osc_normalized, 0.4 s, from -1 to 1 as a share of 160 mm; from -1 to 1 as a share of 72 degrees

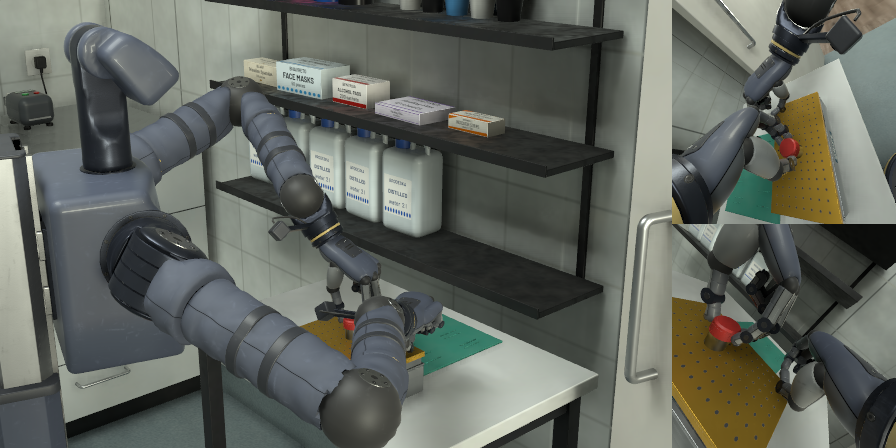R 507 -86 879, 36 34 -87, 63 60 50, 0, tips 17 40 105, 19 52 107, 7 44 68, -10 41 61, -21 40 55. L 426 -21 907, 0 1 -100, -62 79 0, 23, tips 16 -26 124, 24 -65 126, 6 -63 126, -10 -41 57, -21 -41 52. Camera -145 -1388 1589, 35 88 -33, 93 -37 -2

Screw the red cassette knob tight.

[0.000, 0.001, 0.000, 0.000, 0.000, 0.000, 1.00, 0.000, 0.000, 0.000, 0.000, 0.000, 0.000, 0.000, 0.000, 0.000, 0.000, 0.000, 0.000, 0.000, 0.000, 0.000, 0.003, 0.005, 0.000, 0.002, 0.001, -0.369, 0.83, 0.000, 0.000, 0.000, 0.000, 0.000, 0.000, 0.000, 0.000, 0.000, 0.000, -0.006, -0.006, -0.002, -0.006, -0.004]
